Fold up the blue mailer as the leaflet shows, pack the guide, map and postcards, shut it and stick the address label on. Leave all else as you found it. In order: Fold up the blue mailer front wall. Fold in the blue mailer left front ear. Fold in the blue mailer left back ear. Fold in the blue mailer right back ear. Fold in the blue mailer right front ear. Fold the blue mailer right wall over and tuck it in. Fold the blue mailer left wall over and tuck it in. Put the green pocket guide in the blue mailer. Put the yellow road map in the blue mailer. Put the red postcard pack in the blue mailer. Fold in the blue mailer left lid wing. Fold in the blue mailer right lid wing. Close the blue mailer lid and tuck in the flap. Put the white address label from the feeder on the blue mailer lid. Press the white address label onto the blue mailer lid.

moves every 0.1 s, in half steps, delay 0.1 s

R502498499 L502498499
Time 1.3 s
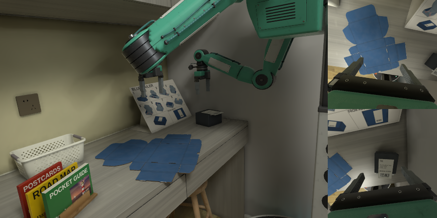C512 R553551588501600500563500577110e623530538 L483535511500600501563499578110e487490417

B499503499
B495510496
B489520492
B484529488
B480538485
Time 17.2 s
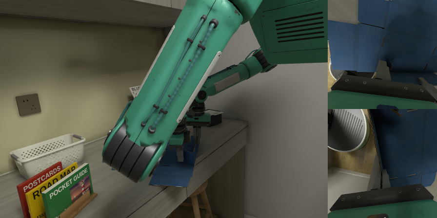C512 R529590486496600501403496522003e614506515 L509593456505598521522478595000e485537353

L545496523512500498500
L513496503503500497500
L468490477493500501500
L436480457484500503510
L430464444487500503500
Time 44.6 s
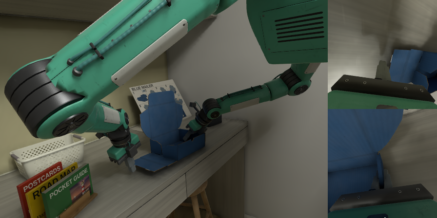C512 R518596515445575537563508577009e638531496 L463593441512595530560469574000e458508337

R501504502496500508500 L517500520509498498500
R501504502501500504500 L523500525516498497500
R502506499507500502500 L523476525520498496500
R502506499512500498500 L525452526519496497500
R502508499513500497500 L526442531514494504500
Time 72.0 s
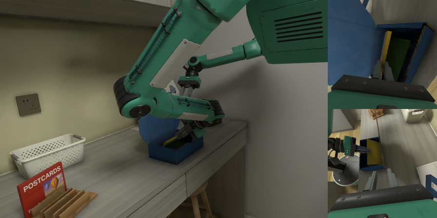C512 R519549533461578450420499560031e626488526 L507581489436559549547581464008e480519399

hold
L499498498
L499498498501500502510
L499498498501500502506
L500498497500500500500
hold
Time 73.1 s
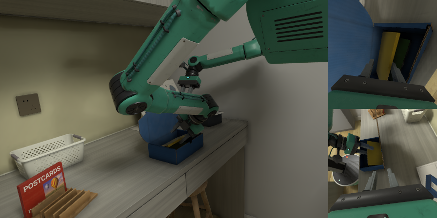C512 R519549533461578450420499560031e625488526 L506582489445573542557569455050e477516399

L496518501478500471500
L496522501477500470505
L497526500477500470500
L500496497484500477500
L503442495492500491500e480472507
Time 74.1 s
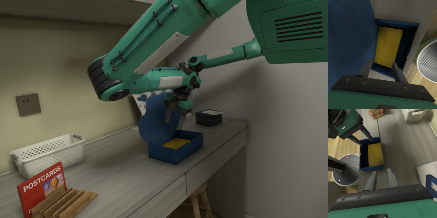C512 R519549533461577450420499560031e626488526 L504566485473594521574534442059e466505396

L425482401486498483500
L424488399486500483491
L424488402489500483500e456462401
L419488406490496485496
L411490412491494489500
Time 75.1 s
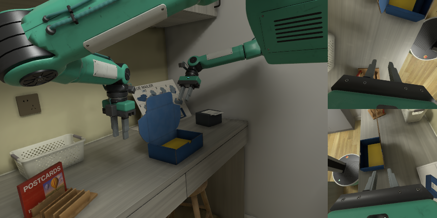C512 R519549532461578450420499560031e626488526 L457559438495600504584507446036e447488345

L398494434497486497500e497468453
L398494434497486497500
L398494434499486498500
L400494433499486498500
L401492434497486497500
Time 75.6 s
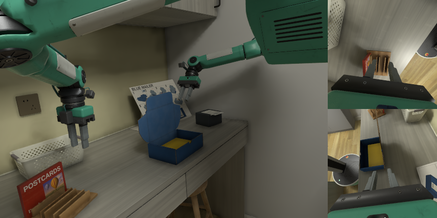C512 R519549532461578450420499560031e626488526 L425558418498600501591502459036e447480330

L403502437497488497500
L414520444499490498500
L441524461498492501500
L475512482498496501500
hold
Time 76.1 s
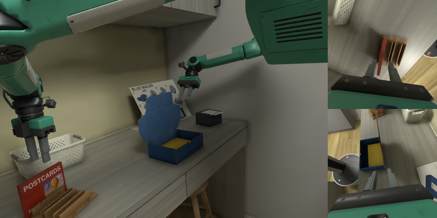C512 R519549532461578450420499560031e626488526 L403562405500600500595500468036e448479326

hold
hold
hold
L503524497
L503548497500504500500e500516518
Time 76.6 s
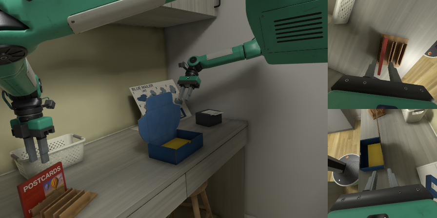C512 R519549532461578450420499560031e626488526 L403562405500600500595500468036e448479327

L504556499
L503546500
L504528499
hold
L503498500
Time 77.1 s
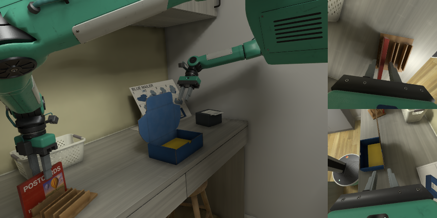C512 R519549532461578450420499560031e626488526 L403574404500600500594500466036e448484330

L502496499501500502471
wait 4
L503498500500500500496
hold
hold
L503452500
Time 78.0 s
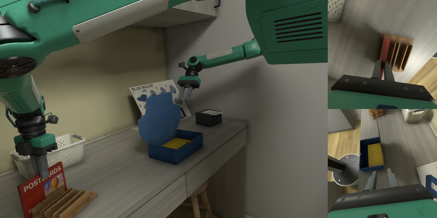C512 R519549532461578450420499560031e626488526 L403574404500600500594500466010e448484330

L504408502
L506386501
L514390507
L536410525501504502500
L564434543501510504500e495482504
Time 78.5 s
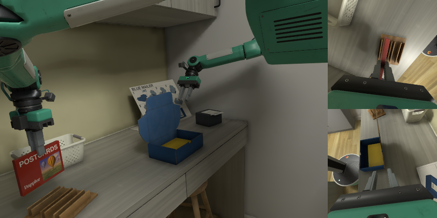C512 R519549532461578450420499560031e626488526 L404553405500600500594501466010e448476324

L585464554502512506500e495492512
L595488564505514506500
L599500566505514506500
L599500563504514507500
L601500564502514506500
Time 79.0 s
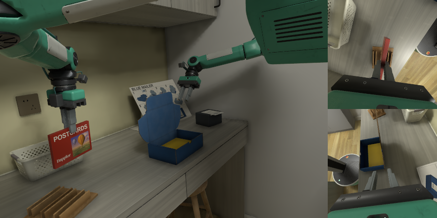C512 R519549532461578450420499560031e625488526 L426545420494600503590507456010e447475327

L599500566504514505500
L598500564505516506500e496526561
L598500564504514507500e497526568
L599502566505514509500e499528574
L598506567508512509500
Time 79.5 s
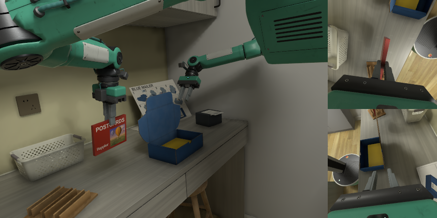C512 R519549532461578450420499560031e625488526 L450546436489599507583513446010e446482341

L593512568512508514500
L589518569515504521500
L587524570518502524500
L586524572520502525500
L584526573522502526500e540550594
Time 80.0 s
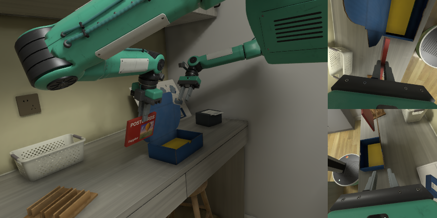C512 R519549532461578450420499560031e626488526 L478550457473594520575533442010e449493363

L586526572522500526500e548548598
L586524572522500526500e558548598
L585526570523500528500e567546595
L576534567522500529500
L563544560522502529500
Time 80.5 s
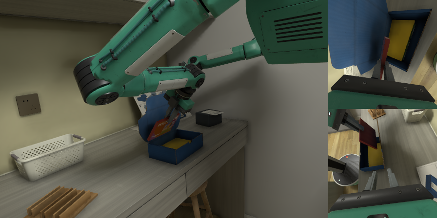C512 R519549533461578450420499560031e626488526 L501558477451579537563561452010e464507389

L535560541522502526500
L505572522518500522500
L491566508512500514500
L488548502e514512501
L493526498
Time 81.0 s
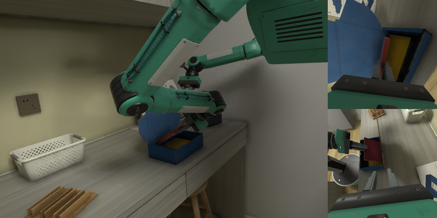C512 R519549533461578450420499560031e626488526 L509574488436559549547581464010e478518399

hold
hold
hold
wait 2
L496498495
L496498495500500503500
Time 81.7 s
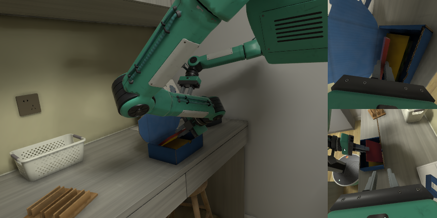C512 R519549533461578450420499560031e626488526 L508577488436559549547581464010e479518399

hold
hold
R493502501499494498500 L500498497500500500510
R486506502499490498500 L500500497499500498524
R487504500 L496502498491500486500
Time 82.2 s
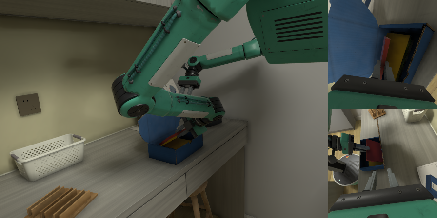C512 R519550533462577449419499559031e624488525 L507577488436559549546581464020e479518399

L493504501482500476515
L496508501478500471500
R503498497500500500500 L498514501478500471514
L496518501478500471500
R500498497 L496522501477500470506
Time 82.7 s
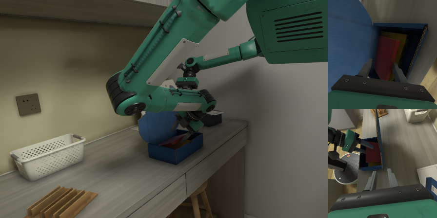C512 R517550533464577448418500557031e621489525 L506580488450577539561564453064e476516397

L497526500477500470500
L499518498480500473500e498490510
L502472496486500483500e488478510
L503420495e477468506
L501398489500500497500e469464497
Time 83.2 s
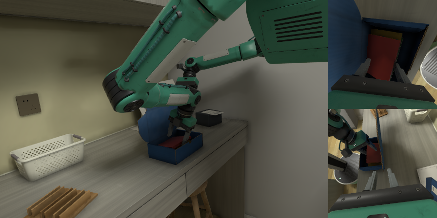C512 R517551533464577448418500557031e621489525 L506582489471593522574537443070e474513398

L492400481502500493490e462464485
L470416467504502483500
L449434457505504475490
L434450449507504471500
L430458444507504468491
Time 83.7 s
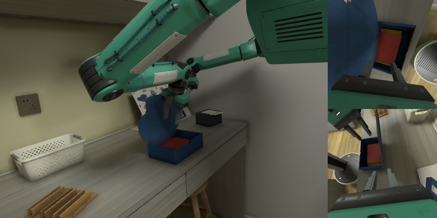C512 R517551533464577448418500557031e621489525 L502560484480595525576531443052e461504388

L430462444507504465500
L430462447507506465491
L430462447509506467500
L428468454507504468497
L427492488505502475500
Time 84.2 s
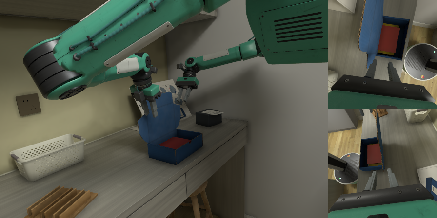C512 R517550533464577448418500557031e621489525 L481548468514594532579509440033e450496359

L435514523503502485500
L464516525
L489504512
L502498499500500500500
hold
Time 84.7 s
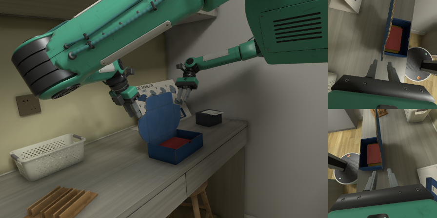C512 R517551533464577448418500557031e621489525 L467549469527590534579500439030e450496356

hold
hold
hold
hold
hold
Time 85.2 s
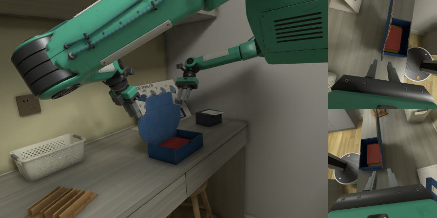C512 R517551533464577448418500557031e621489525 L467549469527590534579499439030e450496356

hold
L503498500
R502496496 L506498501
hold
hold
hold
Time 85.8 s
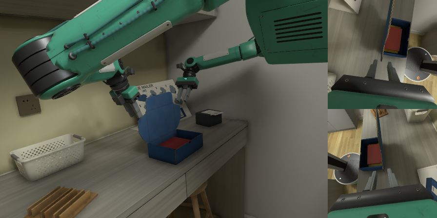C512 R517550533464577448418500557031e621489525 L468549469527590534579499439030e450496357

R494516487 L509518508
R487534475500502500500 L516538516501502502500e509514526
R482542469500504500500 L519548520501504502500
R484538472500504500469 L518544519500504500470
R492524481 L513528510
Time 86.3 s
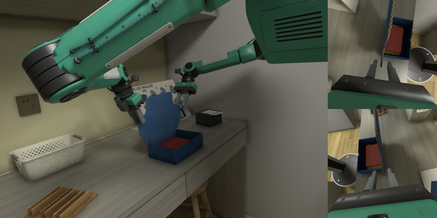C512 R513558528463577448419500558031e619492523 L471557473527590534578500437030e451498360

hold
hold
R505496496501504502500 L505498496500496500500
R509496492500524500500 L510498494500476500500
R514498488500544500500e563494513 L516498492501456502500
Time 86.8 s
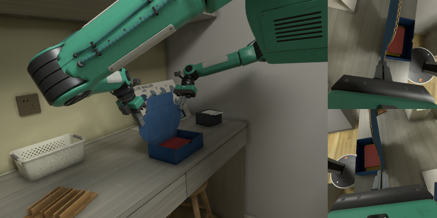C512 R513560526461577450421500562002e619494522 L472560473526590535580500440002e453500362

R516498484501554502500e568492513 L521498491501446502500
R514498483500556500500 L522498492500444500500
R512498483500556500500 L522498495502444499500
R509500482501556502500 L520498496501444502500
R509500480501556502500e530498501 L522498498503444503500
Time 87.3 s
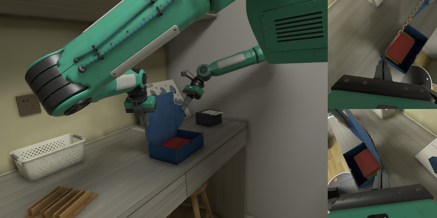C512 R516560523440577477462498592002e637492525 L477560471505590544599501486002e454504356

R508500478500554500500e524526488 L523498499504444502500
R506502476500554503500e518548477 L524498501504444502500
R505502478500554503500 L524500504504446502500
R500502479498556504500 L522500505504446502500
R498502478499556506500 L521500506506446501500
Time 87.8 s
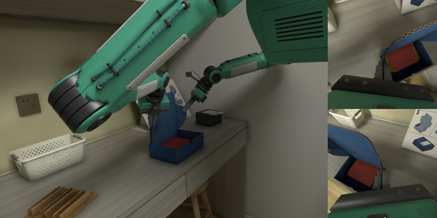C512 R518560517435575511514497599002e644499522 L482560471480588543592503538002e461513359

R498502478499554506500 L520500509507446502500
R496502480501554507500 L520500509508446504500e543538548
R495502481499554508500 L520502512508446504500e544536549
R495504481501552510500 L519502510511450504500e544534544
R506512482508532519500 L521510500517470514500
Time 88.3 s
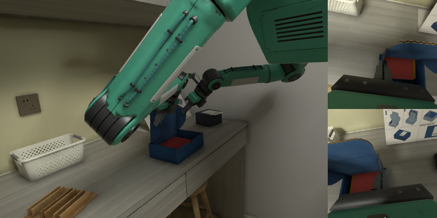C512 R517560512444570544562500578002e639518509 L487561474458585532561500579002e472525370

R519520479517510527500e535536463 L524518488522490526500
R526524478524500532500e550532463 L526524481526500531500
R526526481526500531500e546534459 L524526482524502532500
R523526484526496528500 L521526482521506532500
R519524489525490521500 L516524484517512530500
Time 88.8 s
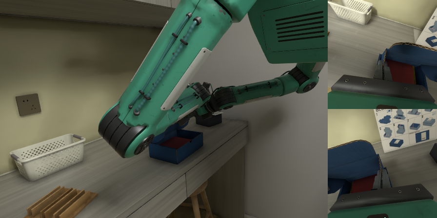C512 R521565508434546560569504573002e647529498 L492565471438566542554497584002e479531367

R515516496521480506500 L507516486504520523500
R510508502516474494500 L500508487492526515500
R505504503508482491500 L498502494492518506500
L500502497
hold
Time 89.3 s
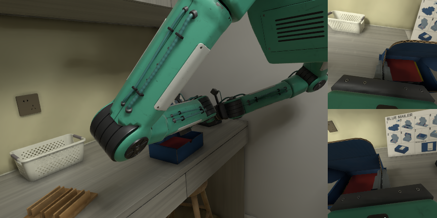C512 R524568507422531554556496583002e655529497 L493568468435552555566504575002e477530361

hold
L500498497500500500500
hold
hold
hold
L500498497500500500500
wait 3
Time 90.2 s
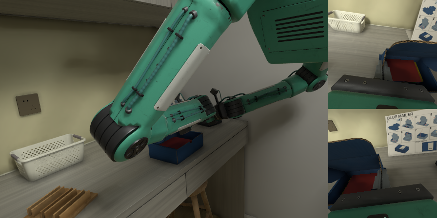C512 R524568507422532554556496583002e655528497 L493568468435553554566505575002e477530361

L502498499500500500514
hold
hold
hold
L508494494500502500500
L532474473497506500500
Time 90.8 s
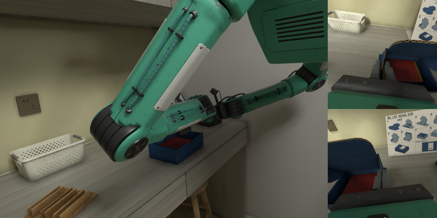C512 R524568507422532554555496583002e655528497 L493568468435553554566505575016e477530361

L546456459493512498508
L524456472480528491500e457464483
L492464494466544487515e429432489
L477468504460552484500e421416493
L477470504459554482507e427412496
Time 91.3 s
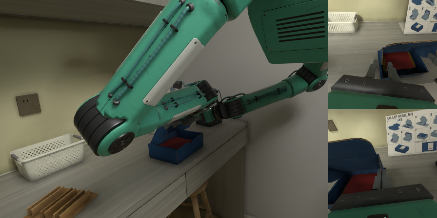C512 R524568507422531554555496583002e655528497 L499559462450565558581511558031e469523357

L478468502459554482500e434410503
L480466501459554482507
L479464500459552482500
L477464498459552482507
L476464496459552482500
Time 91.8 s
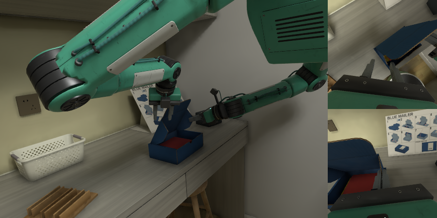C512 R524568507422531554556496583002e655528497 L493551463489590543599509507045e452500359

L475462495459554482507
L476462494459554482500
L479462497462552482507
L484464506462552482500
L497470521464548485500
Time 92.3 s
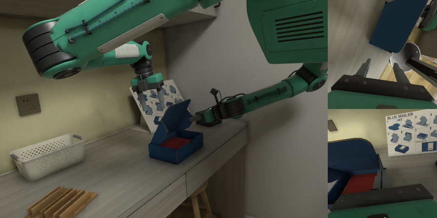C512 R524568507422531554556496583002e655528497 L486541462517598505590487459066e448487371

L522492552478530492500
L544514578490510498500
L555524587
L556524589501500502500e553508594
L555524587e556504589
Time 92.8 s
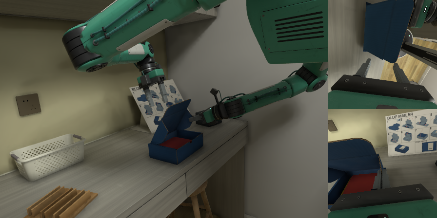C512 R524568507422531554555496583002e655528497 L493540478523596482577471443066e457486397

L550522578e557506580
L530512545
L509502514
hold
hold
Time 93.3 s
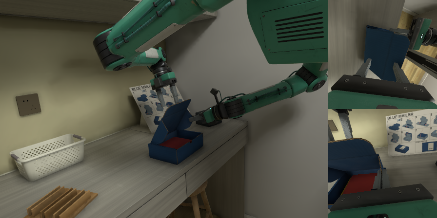C512 R524568507422531554555496583002e655529497 L503545494522596482577471443066e467487413

L500500497
hold
hold
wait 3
L499498498
hold
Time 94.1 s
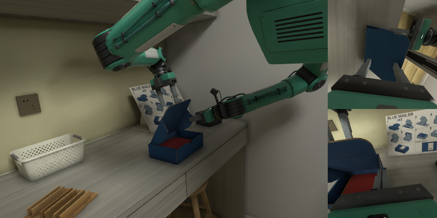C512 R524568507422531554555496583002e655529497 L502545493522596483577472443066e467487412

L499498498
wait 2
L503502495
L517512483
L531524472501500502500
L535538471
